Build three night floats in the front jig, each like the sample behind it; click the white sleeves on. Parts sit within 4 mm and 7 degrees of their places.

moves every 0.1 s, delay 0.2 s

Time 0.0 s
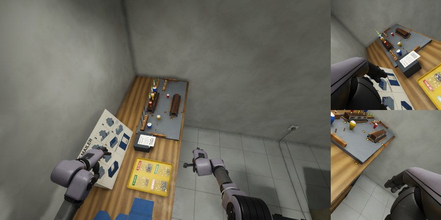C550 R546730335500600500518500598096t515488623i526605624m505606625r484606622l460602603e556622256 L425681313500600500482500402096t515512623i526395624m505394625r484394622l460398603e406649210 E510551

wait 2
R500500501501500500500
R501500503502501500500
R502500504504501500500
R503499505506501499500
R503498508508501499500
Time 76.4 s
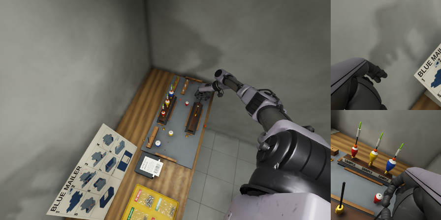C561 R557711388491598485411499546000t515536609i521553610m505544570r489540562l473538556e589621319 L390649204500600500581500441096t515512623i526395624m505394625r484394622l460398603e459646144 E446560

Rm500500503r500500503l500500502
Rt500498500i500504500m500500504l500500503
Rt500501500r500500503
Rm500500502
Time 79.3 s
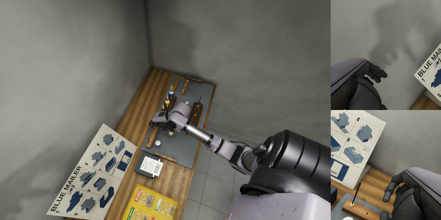C561 R483704329492598484408499539007t516531609i522562610m505543574r489540566l473538559e567654272 L390649204500600500581500442096t515512623i526395624m505394625r484394622l460398603e459646144 E446560

R487501489
hold
hold
hold
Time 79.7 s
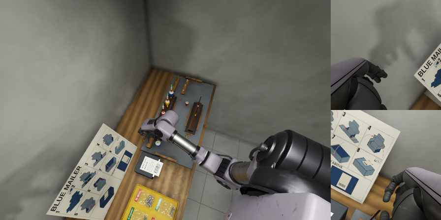C561 R474704321493598483407499538007t516531609i522562610m505543574r489540566l473538559e558655266 L390649204500600500581500442096t515512623i526395624m505394625r484394622l460398603e459646144 E446560

R500504498
R499509496
R499512496
R500513499
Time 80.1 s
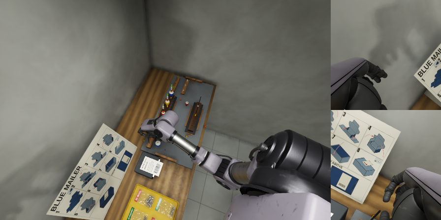C561 R474705321492598483407499538007t516531609i522562610m505543574r489540566l473538559e558655265 L390649204500600500581500442096t515512623i526395624m505394625r484394622l460398603e459646144 E446560

R501514501
R500513500
R500508500
hold
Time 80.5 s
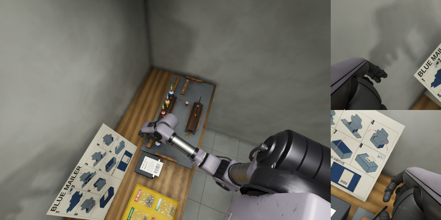C561 R474711320493598483407499538007t516531609i522562610m505543574r489540566l473538559e558655265 L390649204500600500581500441096t515512623i526395624m505394625r484394622l460398603e459646144 E446560

hold
Rt500502500i500498500
Rt500506500i500495500
Ri500495500
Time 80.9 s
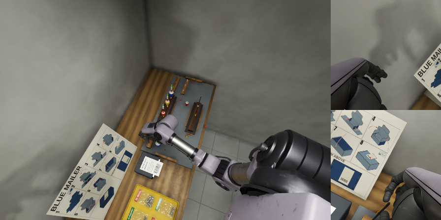C561 R474713320492598483407499538007t516531609i522562610m505543574r489540566l473538559e557655265 L390649204500600500581500441096t515512623i526395624m505394625r484394622l460398603e459646144 E446560

Ri500494500
Rt500503500i500494500
Ri500494500
Rt500503499i500495499
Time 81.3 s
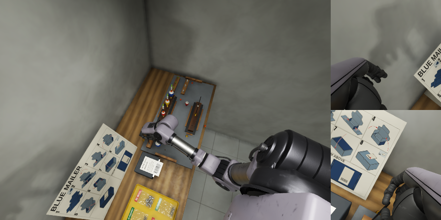C561 R474713320492598483407499538000t516537609i522555610m505543574r489540566l473538559e557655265 L390649204500600500581500441096t515512623i526395624m505394625r484394622l460398603e459646144 E446560

Rt500500499i500498499
Rt500501498i500499498m500500498r500500498l500500499
Rm500500497r500500497l500500498
Rt501503499i500498499m500500497
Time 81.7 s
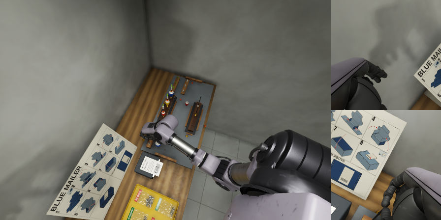C561 R474712320492598483407499538000t515537609i521552610m505543574r489540566l473538559e557655265 L390649204500600500581500441096t515512623i526395624m505394625r484394622l460398603e459646144 E446560

Rm500500497r500500498l500500498
hold
hold
hold
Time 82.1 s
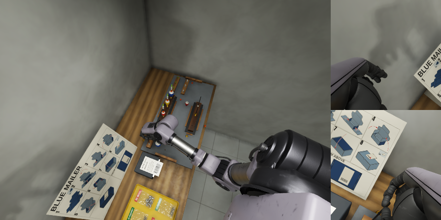C561 R474713320492598483407499538000t515537608i521552610m505544570r489540563l473538557e557655265 L390649204500600500581500441096t515512623i526395624m505394625r484394622l460398603e459646144 E446560

hold
hold
hold
hold
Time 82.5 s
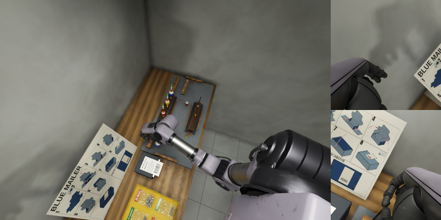C561 R474713320492598483407499538000t515538608i521552610m505544570r489540562l473538556e557655265 L390649204500600500581500441096t515512623i526395624m505394625r484394622l460398603e459646144 E446560

hold
R498499499
R497498498
R498491499
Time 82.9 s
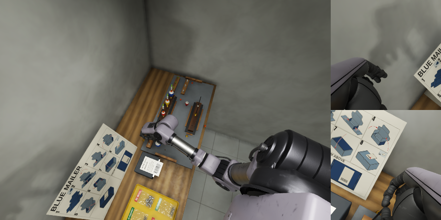C561 R474713320492598483407499538000t515538608i521552610m505544570r489540562l473538556e557655265 L390649204500600500581500441096t515512623i526395624m505394625r484394622l460398603e459646144 E446560

R500484500
R501480500
R501478501
R506478509500496500500
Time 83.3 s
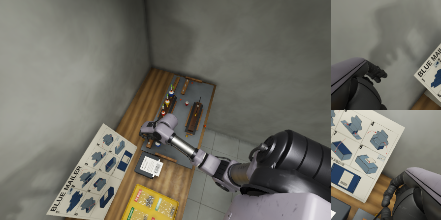C561 R473708320492598483407499538000t515538608i521552610m505544570r489540562l473538556e557655264 L390649204500600500581500441096t515512623i526395624m505394625r484394622l460398603e459646144 E446560

R514479518500492500500
R526483529500488500500
R535489534500485499500
R541493535500483499500
